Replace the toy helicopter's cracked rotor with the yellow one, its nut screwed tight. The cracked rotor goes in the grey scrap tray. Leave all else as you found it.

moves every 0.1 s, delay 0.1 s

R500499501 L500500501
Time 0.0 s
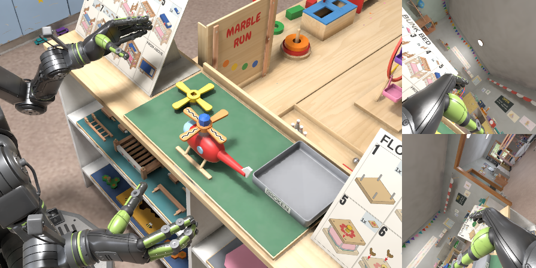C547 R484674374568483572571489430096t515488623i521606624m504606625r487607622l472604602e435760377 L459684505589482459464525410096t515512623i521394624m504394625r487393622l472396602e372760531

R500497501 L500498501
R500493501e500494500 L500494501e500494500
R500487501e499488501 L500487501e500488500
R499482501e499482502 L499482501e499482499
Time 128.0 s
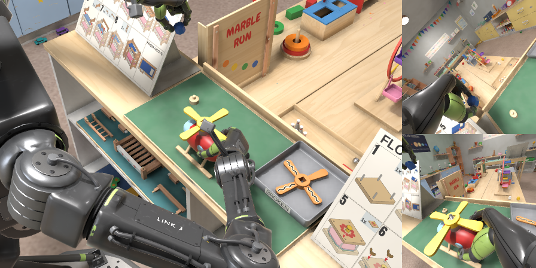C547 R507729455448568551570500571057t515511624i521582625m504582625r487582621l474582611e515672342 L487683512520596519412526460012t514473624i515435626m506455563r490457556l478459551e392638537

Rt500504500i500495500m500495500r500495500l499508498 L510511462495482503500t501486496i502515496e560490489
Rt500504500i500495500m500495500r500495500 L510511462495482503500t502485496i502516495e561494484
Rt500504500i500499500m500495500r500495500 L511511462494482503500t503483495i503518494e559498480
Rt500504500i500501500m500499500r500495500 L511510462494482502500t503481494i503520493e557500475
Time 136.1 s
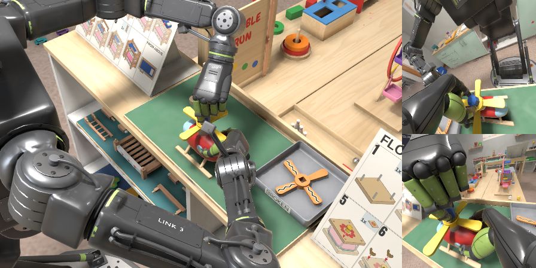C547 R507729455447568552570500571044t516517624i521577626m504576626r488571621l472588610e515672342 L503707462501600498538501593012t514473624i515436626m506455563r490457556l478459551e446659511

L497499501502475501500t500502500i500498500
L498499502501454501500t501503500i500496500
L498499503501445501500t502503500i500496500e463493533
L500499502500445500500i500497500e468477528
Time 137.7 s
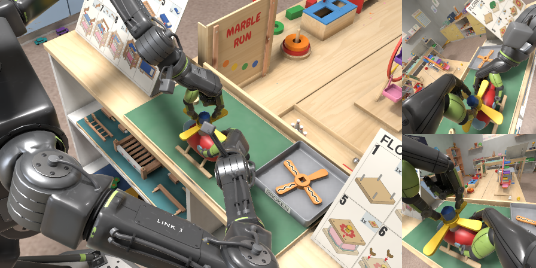C547 R507729455448568552570500571044t516518624i521577626m504576626r487571621l472588610e515672342 L502707462500600499404500471019t515477624i515429626m507456574r490460566l478461558e439640519

L499499500501442501500e538506463
L498501500500442501500
L498499500501458501500
L498500500501481501500
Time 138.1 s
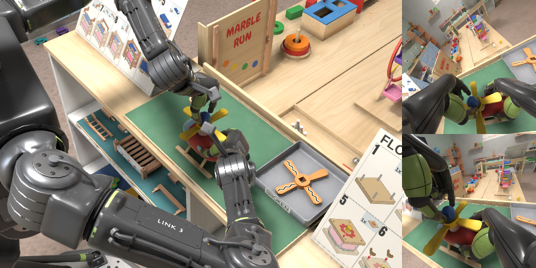C547 R507729455448567552570500571044t516518624i521577626m504576626r487571621l472588610e515672342 L502707462501600500451500413019t515477624i515429626m507456574r490459566l479461559e452643505

hold
hold
L498499500t500498500i500504499
Lt500495500i500507499
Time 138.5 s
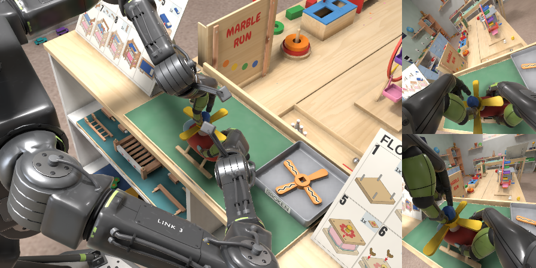C547 R507729455448568552570500571044t516518624i521577626m504576626r487571621l472588610e515672342 L502707463501600500455500411018t515477624i515430626m507456574r490459566l479461559e453644504

Li500506500
Lt500496500i500504500
L499499500500501500500e500497500
L499500500500504500500t501490497i501509497m500500498r500500498l500500499e499496501
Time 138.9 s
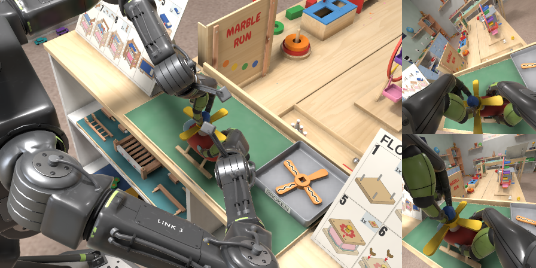C547 R507729455448568552570500571044t516518624i521577626m504576626r487571621l472588610e515672342 L502707462500600500454500411014t515474625i515434626m507456574r490459566l479461559e453643504

L499500500500510500500t502484495i503515495m500500497r500500497l500500497e496496505
L499499501500517500500t502482495i503517494m500500497l501500497
L500498501499533500500i503518494m500500497r500500497
L500499500499547500500t501483495m500500497r500500497l501499498e471491533
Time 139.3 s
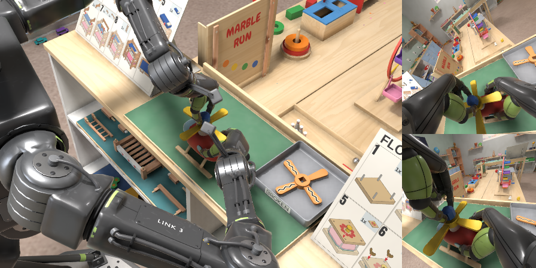C547 R507729455448568552570500571044t516518624i521577626m504576626r487571621l472588610e515672342 L502708462500600500431500428011t515472624i516435625m507456570r490460563l479461556e448641509

L500498500499554499500m500500497l500500498
L500498500500555499500m500500497r500500497l500500498e464494532
L499498499500552499500m500500497l500500498
L499498499499548499500e476490516
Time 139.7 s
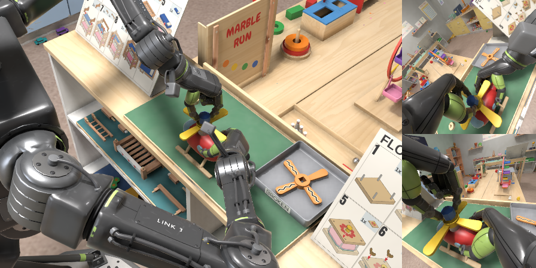C547 R507729455448568552570500571044t516518624i521577626m504576626r487571621l472588610e515672341 L502708462500600501400500498011t515472624i515435625m507456567r490460560l479461554e435639522

L499498499499542499500m500500497r500499497l500499498
L499498499499535499500e492488503
L499498499499530500500
L499497500499529500500m500499498r500499499l500499499
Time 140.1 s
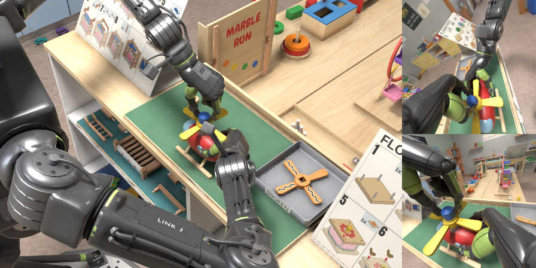C547 R507729455448568552570500571044t516517624i521577626m504576626r487571621l472588610e515672342 L502708462500600500413500550011t515472624i515435625m507456564r490459557l479460552e430634524

L500498500500530499500e499521504
L500498499500532499500e500538505
L499498499499533499500r499499499l500499499e504545502
L498498499499537500500e510544494
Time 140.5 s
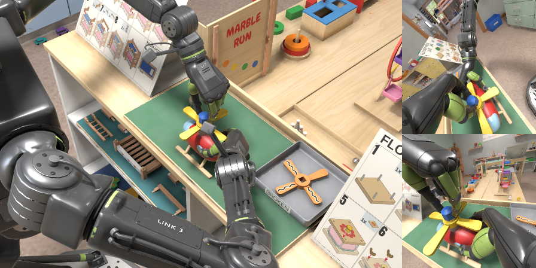C547 R507729455448568552570500571044t516517624i521577626m504576626r487571621l472588610e515672341 L502708462500600500445500583012t515472624i515435625m507455562r490458557l478459551e431647525

L498498499500545500500
L498498499500551499500
L498498499500554499500
L497498499500549500500
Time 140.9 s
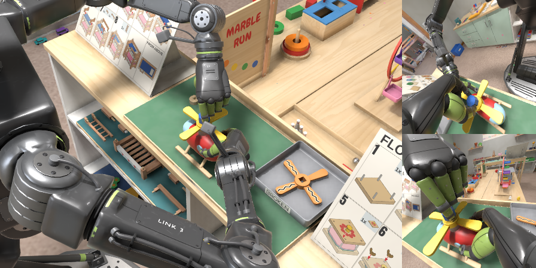C547 R507729455448568552570500571044t516517624i521577626m504576626r487571621l472588610e515672341 L502708462501600500513500599012t515472624i515435625m507455562r490457556l478458551e441657516

L497498499500529500500
L498498500500510500500
hold
hold
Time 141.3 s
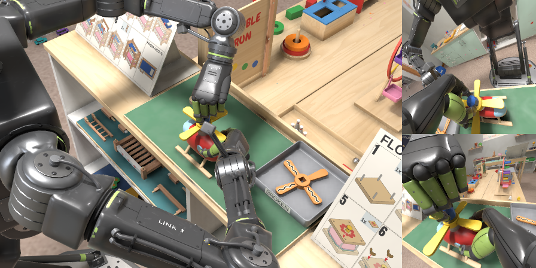C547 R507729455448568552570500571044t516517624i521577626m504576626r487571621l472588610e515672341 L502708462500600499538501593012t515473624i515436625m507455562r490457556l478458551e446658511

Lt501488497i502511497
L498498500501496500500t500497499i500503499
L499498501501477500500t500502500i500498500e485497516
L499499501501457500500t500503500i500496500
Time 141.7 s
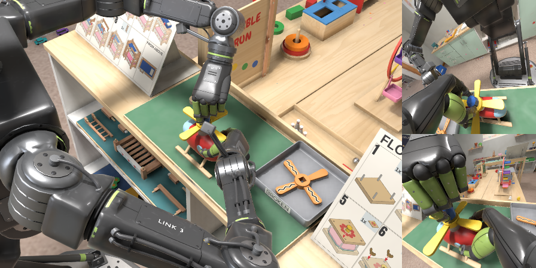C547 R507729455448567552570500571044t516518624i521577626m504576626r487571621l472588610e515672342 L502707461500600500525500597015t514475624i515435625m507455562r490457556l478458551e444658514

L499499502501448500500e466493531
L499500501500448500500e468486527
L500499501500453499500m500501502r500501502l500501501e475478520
L499499501500459499500i500499500m500501506r500501504l500501503
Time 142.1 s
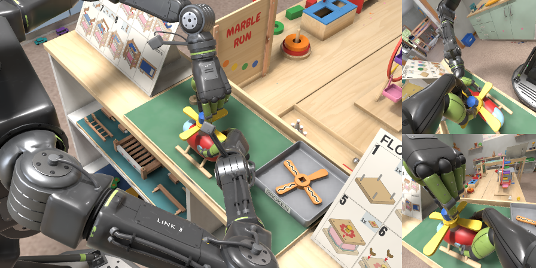C547 R507729455448568552570500571044t516518624i521577626m504576626r487571621l472588610e515672342 L502707462500600501454499589018t515476624i515432625m507455563r490458556l478458551e432652525

L499499501500463499500l501502506e489474507
L499500500499465500500i500499500m500500506r500501506l501501504e494473503
L499499500499466500500m499500506
L499499500500467500500m499500506r500501505l500500502
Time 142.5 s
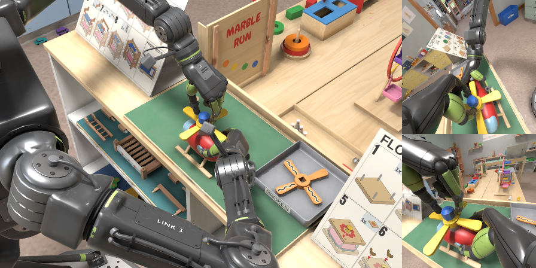C547 R507729455448568552570500571044t516518624i521577626m504576626r487571621l472588610e515672342 L502707462500600500416500554018t515477624i515431625m507456570r490459563l478460556e429642526

L498500500500464500500m500500502r500500502
L499499500500460500500m500500502r500500502
L500499500500456500500l500500502
L500500500500451500500e528504480
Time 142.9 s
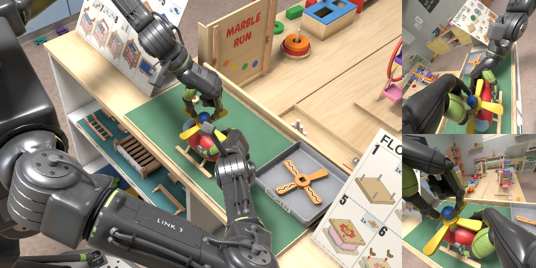C547 R507729455448568552570500571044t516518624i521577626m504576626r487571621l472588610e515672342 L502707462500600500400500499018t515477624i515430625m506457574r490460565l478460558e433643523

Rr501495499 L500500500500447500500
L500499500501445500500l501501501
L498500500501445501500e536508463
L498500500500445501500e532504462
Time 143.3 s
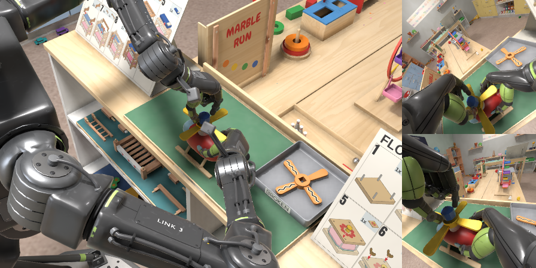C547 R507729455448568552570500571044t516518624i521577626m504576626r488571621l472588610e515672342 L502707462501600499430500428018t515477624i515430625m506457574r490460566l479461559e448646511

L497500500500450501500e526492465
L497499500501470501500
L499498501501489501500
hold
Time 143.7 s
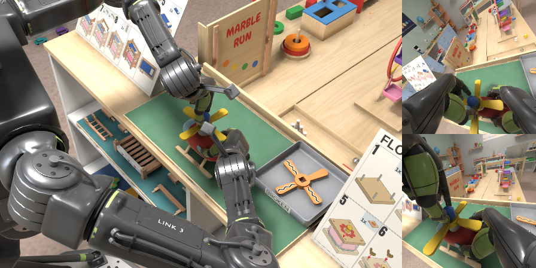C547 R507729455448568552570500571044t516518624i521577626m504576626r488571621l472588610e515672342 L502708462501600500471500404018t515477624i515430625m506457574r490460566l479461559e455644501

hold
Lt500496500i499504500
hold
Lt501496500i500504500
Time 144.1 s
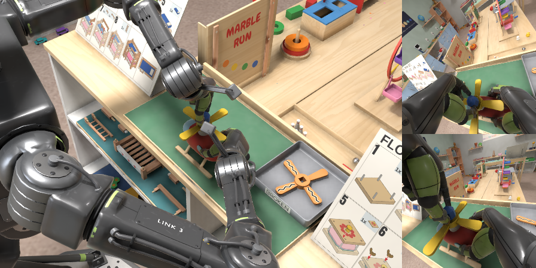C547 R507729455448568552570500571044t516518624i521577626m504576626r488571622l472588610e515672342 L502708462500600500471500404015t515474624i515433625m506457574r490460566l479461559e455644501

Lt500501500i500504500
L499499501500502500500i500505500
L499499501500504500500t500496499i500503499
L499499500500509500500t501488498i502510497m500500498r500500498l500500498e497494504
L499499500500517500500t502481495i503516494m500500497r500500497l501500497
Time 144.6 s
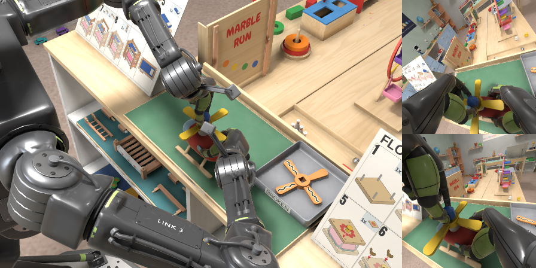C547 R507729455448568552570500571044t516518624i521577626m504576626r488571621l472588610e515672342 L502708462500600500466500406014t515474624i515435625m506457574r490460566l479461559e454643502

L500499501500534500500i503517494
L501499501499550499500t501482495i502518494m500500497r500500497l501499497e473489533
L500498500499558499500m500500497r500500497
L500498500499559499500i503517495m500500497l500500498e463492535
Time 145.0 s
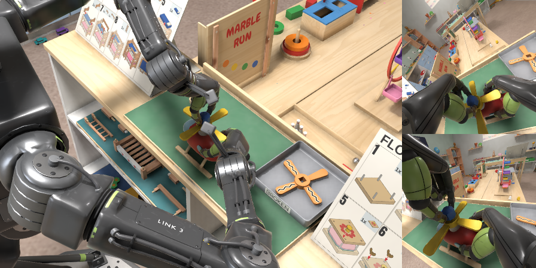C547 R507729455448568552570500571044t516518624i521577626m504576626r488571621l472588610e515672342 L502708462500600500421500439011t515472624i515436625m506457570r490460562l479460556e444639514

L500498499500555499500m500500497r500500497l500500498
L499497499500552499500
L499498499499545500500m500500497r500499497l500499498e479488513
L500498499499536499500
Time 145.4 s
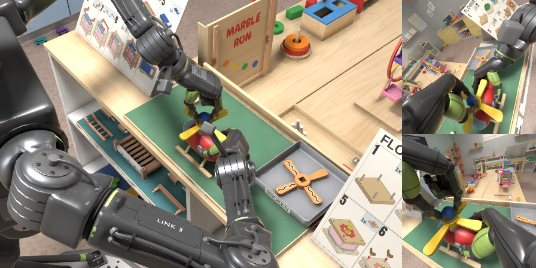C547 R507729455448568552570500571044t516517624i521577626m504576626r488571621l472588610e515672341 L502708462500600501401500514011t515472624i515435625m506456567r490460559l479460553e432636523

L500497499499531499500t502484495i503518494m500500497r500499498l500499498
L499497500499530499500
L500497500499529499500
L500497499500529499500m500499499r500499499l500499499e499523505
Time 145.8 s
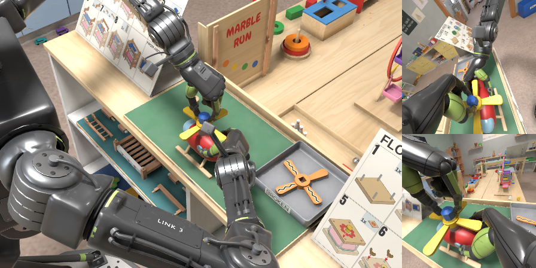C547 R507729455448568552570500571044t516518624i521577626m504576626r488571621l472588610e515672341 L502708462500600500421500561011t515472624i516435625m506456564r490459557l478459551e430635524

L499497498500529499500e499538506
L498498499499529500500e503542502
L499498499500535500500t502482495m500499499r499498499e509545494
L498498499500545500500e519543484
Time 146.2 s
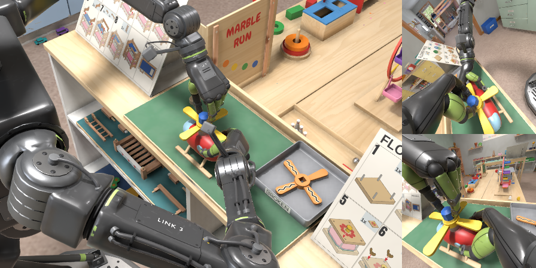C547 R507729455448568552570500571044t516517624i521577626m504576626r488571621l472588610e515672341 L502708462500600500449500586012t515472624i516435625m506455563r490458556l478458551e432652525

L498498499500553500500
L498498499500557499500
L497497499500550499500
L497497499500528500500
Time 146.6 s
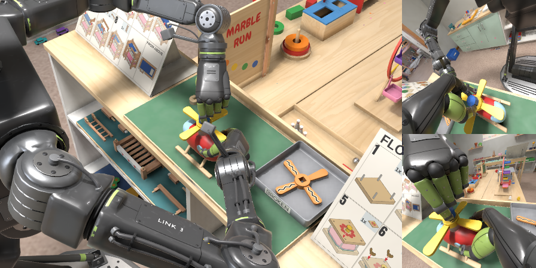C547 R507729455448568552570500571044t516517624i521577626m505576626r488571621l472588610e515672342 L502708462501600500523500597012t515472624i516435625m506455562r490457556l478458551e445660513

L498497500
hold
hold
Lt501489497i501510497
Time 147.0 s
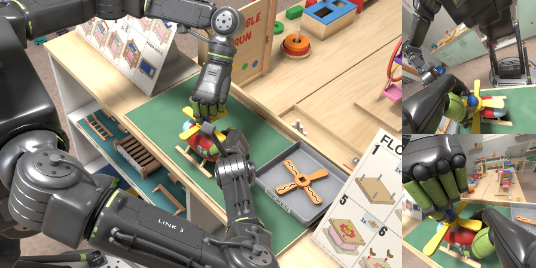C547 R507729455448568552570500571044t516517624i521577626m505576626r488571621l472588610e515672341 L502708462500600499537500593012t515473624i516436625m506455562r490457556l478458551e446660511

L498498501501496500500t500498500i500502500e499494503
L499498501501478500500t500502500i500498500
L499499501501458500500t500503500i500496500
L499499502500447500500i500496500
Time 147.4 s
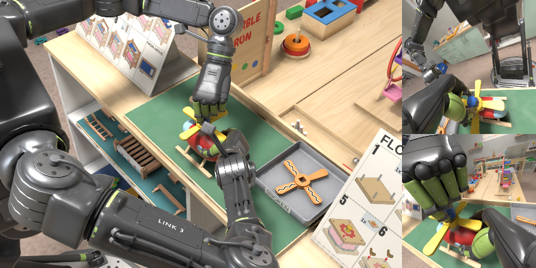C547 R507729455448567552570500571044t516518624i521577626m505576626r488571622l472588610e515672342 L502707462500600500517500599016t514475625i516434625m506455562r490457556l478458551e441659517

L499500502500446500500e465488529
L500500501500452499500m500501503r500501502l500501501e474479521
L500499500499458499500i500499500m500501506r501504504l501503503
L499499500499462499500m500500507r500501505l500502504
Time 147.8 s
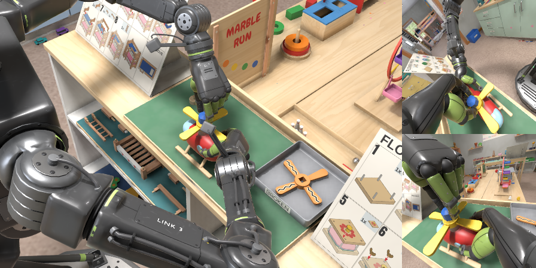C547 R507729455448568552570500571044t516518624i521577626m505576626r488571622l472588610e515672342 L502707462500600501447499585018t515477624i516431626m506455564r490457556l478458551e430652526

L499499500500465500500i499499500m500500506r500501503l501502506e493477505
L499499500500466500500m500500505r500500506
L499500500500466500500m500501504l501500504
L499500500500463500500m500501503r500501505
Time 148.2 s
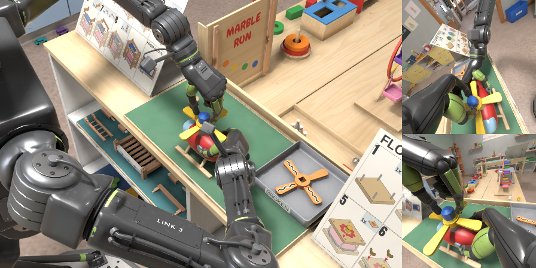C547 R507729455448568552570500571044t516518624i521577626m505576626r488571622l472588610e515672342 L502708462500600500412500547019t515477624i515430626m507456572r490459563l478461557e429646527

L499499500500459500500m500500502r500500502l500500502
L500499500500454500500e522505486
L500500500500450500500
L500499500500447500500e536503471
